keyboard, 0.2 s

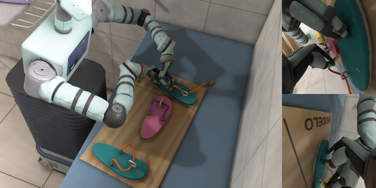R 123 1042 931, 72 64 -28, 36 0 93, 12, tips 12 21 104, 13 55 105, 6 36 61. L 171 1011 859, 58 48 -65, 75 -1 66, 0, tips 13 -33 105, 14 -46 106, 6 -38 53. Base. Camera 1874, 2 78 63, 100 -3 0

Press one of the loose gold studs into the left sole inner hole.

R> z2 L> f4 w3
